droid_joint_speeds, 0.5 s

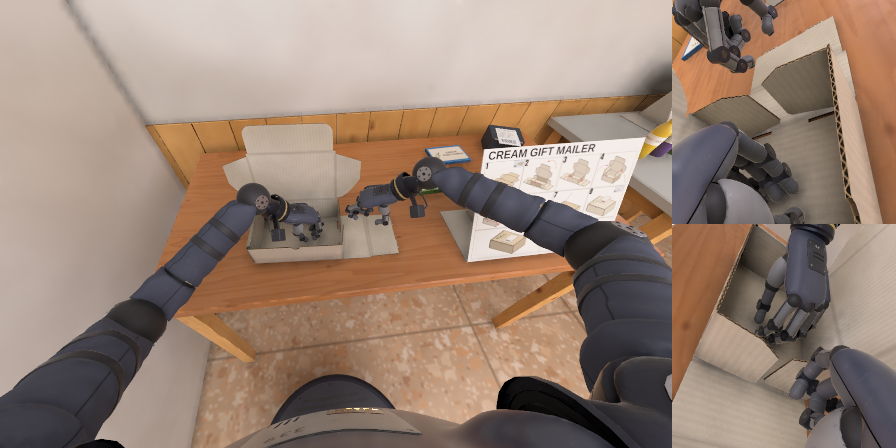R joints 60 47 -71 90 97 -51 -42, 547 -146 841, 3 10 -99, 31 95 11, 30, tips 16 16 107, 16 78 108, 6 44 75, -10 40 66, -22 40 59. L joints 42 20 -47 85 61 -68 -30, 545 18 797, 1 -2 -100, -34 94 -2, 11, tips 15 -36 123, 21 -61 125, 4 -63 125, -12 -63 121, -28 -65 109. Torso joints 663. Base. Head -7 51. Camera 121 -10 1369, 63 -7 -77, -12 -99 0

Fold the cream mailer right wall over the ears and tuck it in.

[-0.04, 0.27, -0.07, 0.19, -0.32, 0.32, 0.62, 0.69, 0.000, 0.000, 0.000, 0.000, 0.000, 0.000, 0.000, 0.000, 0.000, 0.000, 0.000, 0.000, 0.000, 0.000, 0.000, 0.01, -0.03, -0.01, -0.02, -0.02, 0.00, 0.02, 0.59, 0.000, 0.007, -0.001, 0.000, -0.002, 0.000, 0.000, 0.003, 0.000, 0.000, 0.000, 0.000, 0.000, 0.000, 0.000, 0.001, 0.000, 0.000, 0.000, 0.00, 0.00]
